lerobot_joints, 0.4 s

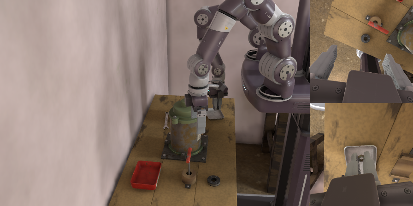R joints 12 42 51 110 -1 -23 -121, 242 -226 825, -1 1 -100, 94 34 0, 12. L joints 25 11 21 116 0 32 -13, 346 319 1073, -1 0 -100, 21 -98 0, 94. Torso joints 814. Base. Camera 355 1351 1728, 12 -87 -48, -99 -11 -5
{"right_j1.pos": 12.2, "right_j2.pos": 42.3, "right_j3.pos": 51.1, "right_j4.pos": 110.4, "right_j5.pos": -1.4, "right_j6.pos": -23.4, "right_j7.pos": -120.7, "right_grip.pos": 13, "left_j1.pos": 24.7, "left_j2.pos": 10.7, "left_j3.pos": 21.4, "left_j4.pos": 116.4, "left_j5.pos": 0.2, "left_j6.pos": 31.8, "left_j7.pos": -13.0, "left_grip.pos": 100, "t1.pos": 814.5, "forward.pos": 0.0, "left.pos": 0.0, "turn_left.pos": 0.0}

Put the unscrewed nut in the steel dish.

{"right_j1.pos": 18.7, "right_j2.pos": 46.6, "right_j3.pos": 52.0, "right_j4.pos": 106.4, "right_j5.pos": 0.0, "right_j6.pos": -24.8, "right_j7.pos": -119.7, "right_grip.pos": 0, "left_j1.pos": 24.7, "left_j2.pos": 10.8, "left_j3.pos": 21.4, "left_j4.pos": 116.4, "left_j5.pos": 0.1, "left_j6.pos": 31.8, "left_j7.pos": -12.8, "left_grip.pos": 100, "t1.pos": 814.5, "forward.pos": 0.1, "left.pos": -0.1, "turn_left.pos": 0.0}
